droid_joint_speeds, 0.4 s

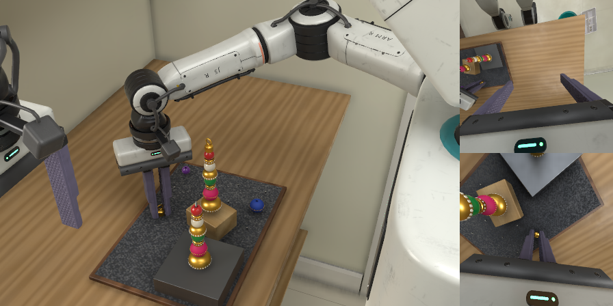R joints 90 30 -104 75 -86 76 -91, 552 -193 25, 0 0 -100, 71 70 0, 13. L joints 117 29 -100 82 -67 97 -127, 497 147 267, 0 0 -100, 0 100 0, 128. Torso joints 333. Base. Camera 147 403 692, 32 -73 -60, -92 -39 -1

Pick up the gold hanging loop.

[0.21, 0.07, 0.10, 0.31, 0.07, 0.22, -0.42, 1.00, 0.00, 0.00, 0.00, 0.00, 0.00, 0.00, 0.00, 0.00, 0.000, 0.000, 0.000, 0.000]
